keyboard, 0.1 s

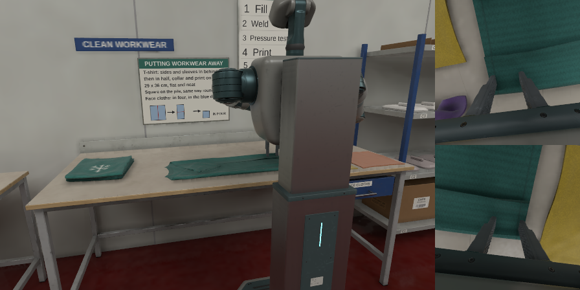R 374 462 1377, 0 100 0, 98 0 20, 50. L 331 461 1584, 1 100 0, -98 1 -20, 50. Base. Camera 1285, 0 24 97, 100 2 0

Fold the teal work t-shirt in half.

R> f1
